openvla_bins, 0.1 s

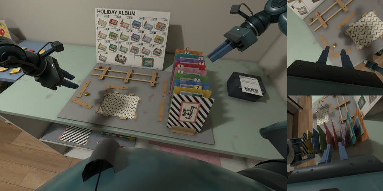R 266 -148 485, -66 54 51, 17 -56 81, 22. L -282 -55 501, 25 24 94, 51 79 -33, 37. Base. Head -14 49. Camera 470, 0 -66 -75

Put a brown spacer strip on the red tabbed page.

128 128 128 128 128 128 52 126 128 135 127 123 114 87 128 128 128 128 128
